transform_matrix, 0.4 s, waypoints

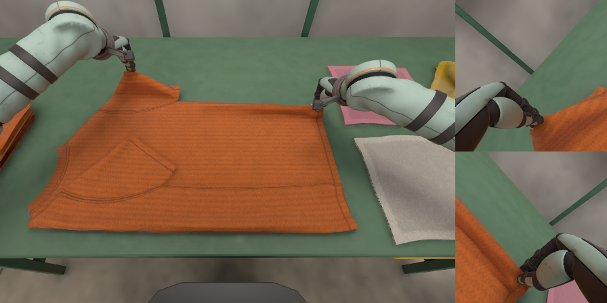R 608 -241 866, 13 0 -99, 99 0 13, 0, tips 13 30 105, 18 41 105, 4 43 107. L 690 260 920, 14 0 -99, -99 -1 -14, 0, tips 11 -42 104, 18 -37 104, 3 -43 107. Base. Head 0 45. Camera 176 0 1291, 55 0 -83, 0 -100 0
right matrix: -0.001 0.991 0.135 0.608 1.000 0.001 0.003 -0.241 0.002 0.135 -0.991 0.866; gripper: 0.000; thumb: 0.013 0.030 0.105; index: 0.018 0.041 0.105; middle: 0.004 0.043 0.107
left matrix: 0.006 -0.991 0.137 0.690 -1.000 -0.006 0.004 0.260 -0.003 -0.137 -0.991 0.920; gripper: 0.000; thumb: 0.011 -0.042 0.104; index: 0.018 -0.037 0.104; middle: 0.003 -0.043 0.107
base: 0.000 0.000 0.000
head: 0.000 0.784

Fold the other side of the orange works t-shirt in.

right matrix: -0.003 0.977 0.214 0.592 1.000 0.003 0.003 -0.241 0.002 0.214 -0.977 0.878; thumb: 0.017 0.063 0.089; index: 0.015 0.021 0.094; middle: 0.004 0.031 0.099
left matrix: 0.006 -0.977 0.213 0.644 -1.000 -0.006 0.005 0.261 -0.003 -0.213 -0.977 0.959; thumb: 0.017 -0.071 0.088; index: 0.015 -0.021 0.094; middle: 0.005 -0.030 0.099
head: 0.000 0.787
